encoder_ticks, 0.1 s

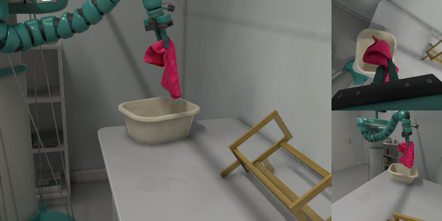R joints -83 35 26 9 -11 -40 120, 607 268 398, 20 18 -96, 98 -12 18, 10. Torso joints 640. Camera 1443 -1121 612, -49 82 -29, 86 51 1
1100,2448,2342,2149,1925,1595,3418,10,640

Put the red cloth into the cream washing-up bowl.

1047,2442,2355,2144,1939,1602,3518,5,640
